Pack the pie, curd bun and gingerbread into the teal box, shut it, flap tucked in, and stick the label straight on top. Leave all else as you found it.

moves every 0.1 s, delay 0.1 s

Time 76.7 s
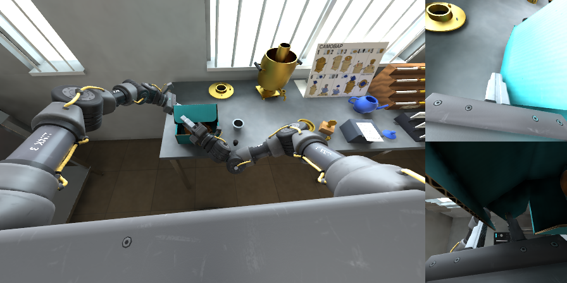C558 R469622355427492568499599510038e575604319 L468644391577563509512500401000e410570321

R500505496479500498500
R500503497479500499500e509482511
R500501497479500499500
R500500498479500499500
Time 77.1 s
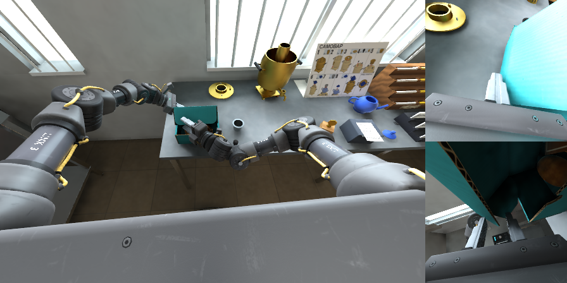C558 R469623353427512567500598482038e579598322 L468643391577563509512500401000e410570321

R500500498479500499500
R500500498479500499500
R499500498479499498500e508466515
R499499499479499498500
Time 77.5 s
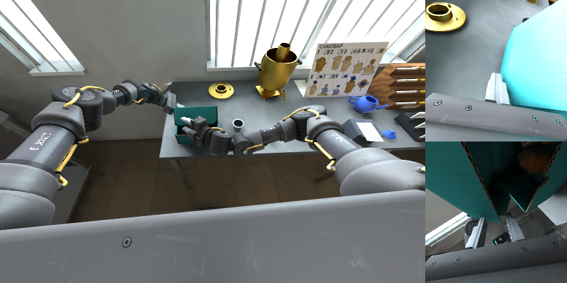C558 R468623352427531561501590456038e582588327 L468643391577563509512500401000e410570321

R501501499479500499500
R501508496481500499500
R501517494484500499500
R501527492490500498500e497505499
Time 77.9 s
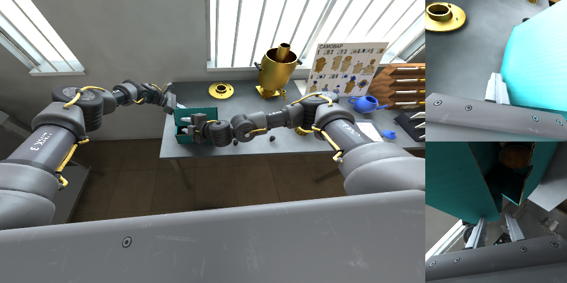C558 R469625350427545552502576435038e584581330 L468644391577563509512500401000e410570321

R501533491495500499500e497515495
R501532492
R500527493
R500521494
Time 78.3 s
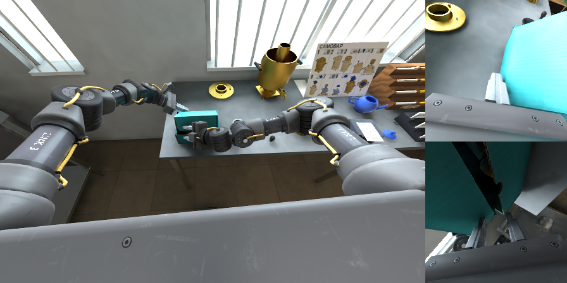C558 R469636347428548550502574432038e583587327 L468643391577563509512500401000e410570321

R500519495499500500500
R500512497
hold
hold
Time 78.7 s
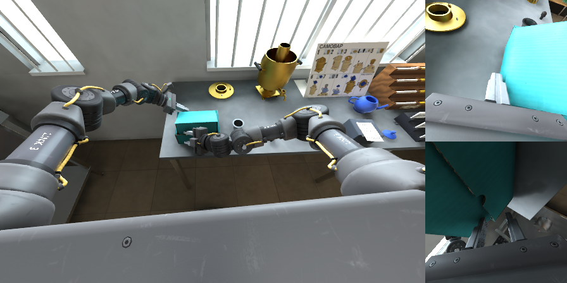C558 R469641345427548549502573432038e583591325 L468643391577563509512500401000e410569321

hold
hold
hold
L500501500
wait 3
R500500498
R501498494
R502497492
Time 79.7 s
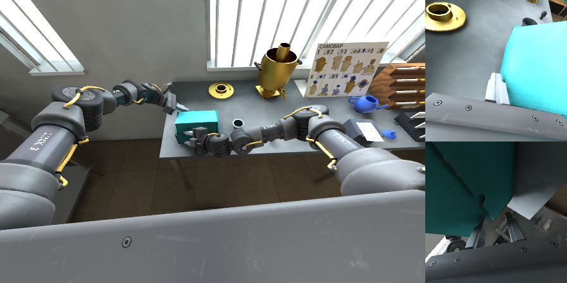C558 R469641344428548549502573432038e583591325 L468644391577563509512500401000e410570321

R501497492
R500498495
hold
hold
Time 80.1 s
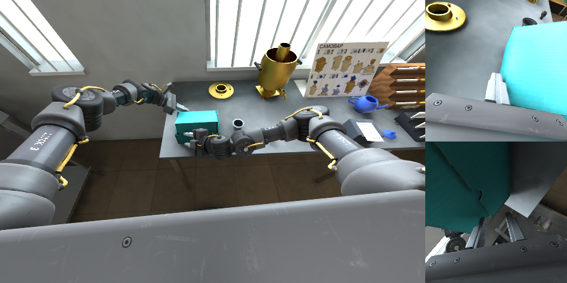C558 R470640342428548549502573432038e583592325 L468644391577563509512500401000e410570321

hold
R502490498500500500481 L499499501
R504478497499500499462e503482508 L498497503
R507463498498501498500e505466515 L496494505
R509455502496501498500e503451519 L494491507
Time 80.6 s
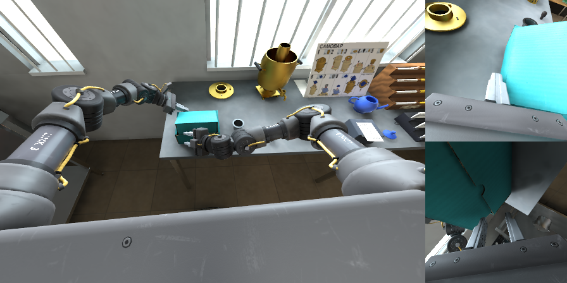C558 R470634341428549549503573431022e584585328 L467643392577563509512500401000e411570321

R512457515494502497500 L491485507
R513465532492502495500 L488480507
R512481546493502495500 L486477505
R509494550495501497500 L487478503
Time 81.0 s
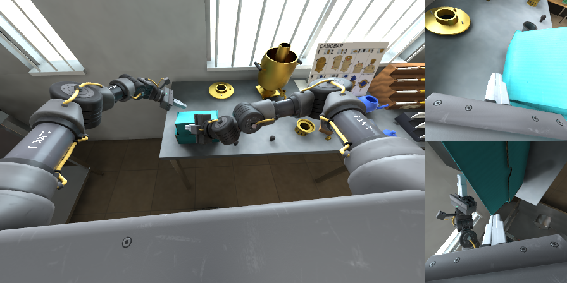C558 R475619349431556546504567426000e586565333 L463637395577563509512500401000e410565322

R506510535e504496500 L490483500
R504521515499500499500e501509498 L493486498
R502528497 L494484494
R501528490 L492479491
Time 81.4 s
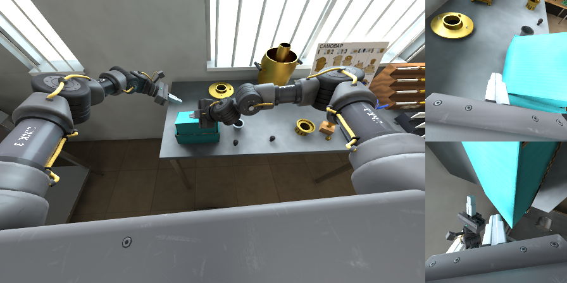C558 R477624360433559545505564423000e587567333 L460630394577563509512500401000e405560321

R500525491 L493480487500497502500
R500522494 L496484485499494506500
R500516496 L500488482497490510500
R500514497 L502490480496487512500
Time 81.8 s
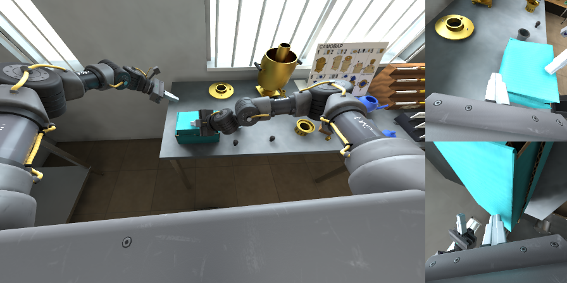C558 R477633358433559545505564423000e587575331 L458623390573567513518500402000e394549317

R500512498 L502492478496486513500
R500511498 L502492479496487512500
R500508499 L501494484497490510500
R500506499e498501500 L501496489498493507500
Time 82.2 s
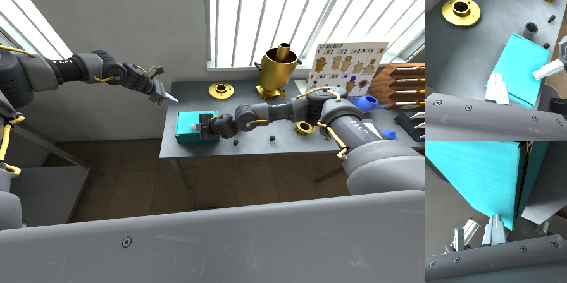C558 R477637357433559545505564424000e587578330 L458620381558579522536500407000e389539314

hold
L500499498
hold
hold
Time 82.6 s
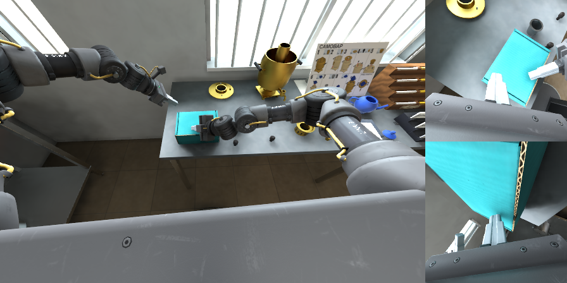C558 R477638357433559545505564423000e586578330 L458619379553582523540500408000e389537314

hold
R503491500500501500500
R510483500
R526478500502503499500
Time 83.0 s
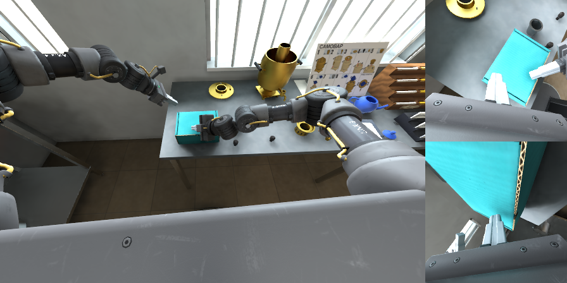C558 R479635357433559546504564423000e588576330 L458619379553582523540500408000e389537314

R543481500504504498510e538485493
R554484498506505498507e548487487
R559486498506505498500e553490481
R560489497506505498500e554492476
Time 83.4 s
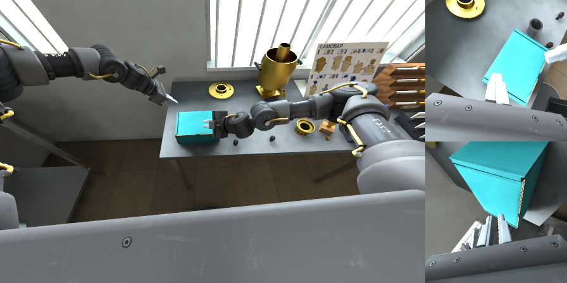C558 R498628356438557553502569428009e605571325 L458619379553581523539500408000e389537314

R560490498505505498500e553494471
R561492497506505497504e553496466
R561494497506505497500
R560497496506505497500
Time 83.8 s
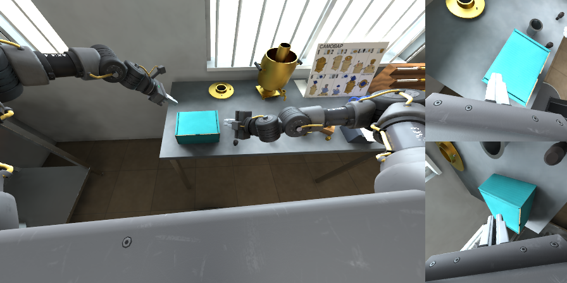C558 R522625355444555562500574433006e626569312 L458619379553581523539500408000e389537314

R560497497506505497503
R561499496505504497500
R561499496505504497500e538492451
R561500496506505497500e534490451
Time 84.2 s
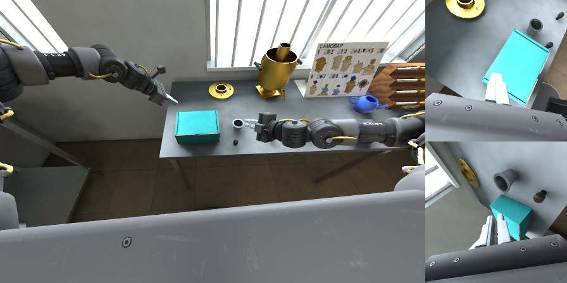C558 R547624353450553569499579439008e643567293 L458619379553581523540500408000e389537314

R560501495506506498504e529490452
R560502494506506498500
R561502494506506497500
R561501494506506497500
